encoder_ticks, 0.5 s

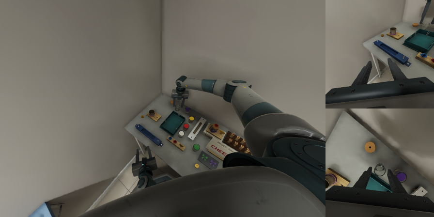R joints 62 38 -85 69 -107 71 -122, 671 -328 67, 0 0 -100, -42 -91 0, 59. L joints -14 15 -58 121 -51 -71 62, 373 39 78, 81 0 -58, 0 -100 0, 60. Torso joints 918. Base. Camera 126 -23 816, 58 -17 -79, -29 -96 0
2755,2476,1077,2837,832,2853,664,59,1887,2224,1394,3423,1471,1238,2753,60,918,0,0,2048

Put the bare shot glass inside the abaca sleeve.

2750,2471,1076,2829,829,2845,662,59,1886,2224,1393,3423,1471,1238,2753,60,918,0,0,2048
